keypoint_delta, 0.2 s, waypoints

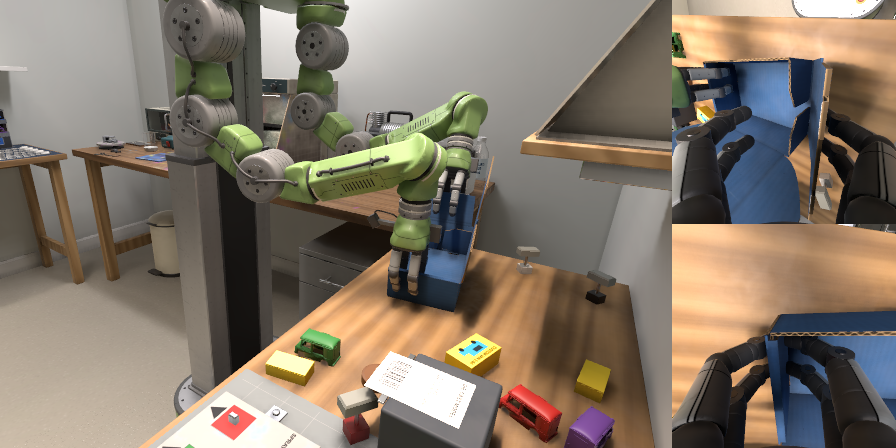R 155 380 699, 1 100 3, 42 -4 91, 3, tips 18 -13 146, 18 6 144, -18 7 144, -18 -12 147. L 270 284 877, -18 89 -41, 38 45 81, 71, tips 19 44 146, 18 -43 147, -18 -42 147, -18 45 147. Base. Camera 1199, 1 34 94, 100 -3 0

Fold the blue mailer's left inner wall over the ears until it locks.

R501500501500499502497500494t500524486i500471482m500469479r500539474 L491495480493493487504506511t500493500i500509499m500508499r500490500 B500500500
